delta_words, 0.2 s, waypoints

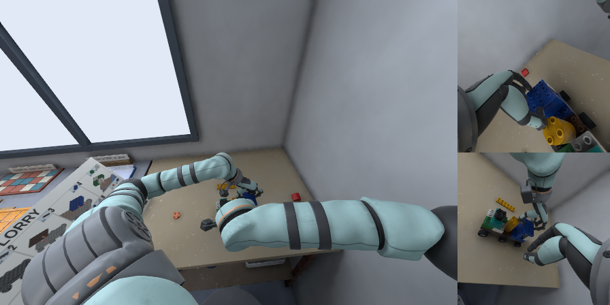R 26 454 230, 0 100 0, 33 0 94, 0, tips 13 31 105, 14 47 106, 5 36 62. L 53 529 359, 1 100 -7, -99 0 -12, 27, tips 13 -13 91, 13 -67 91, 5 -37 55. Base. Head 40 35. Camera 623, -3 63 78, 100 5 0

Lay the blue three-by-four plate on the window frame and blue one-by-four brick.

R right 0t500499500i500500500m500500500 L down 1 close 3t500499500i500502500m500500500 B500500500
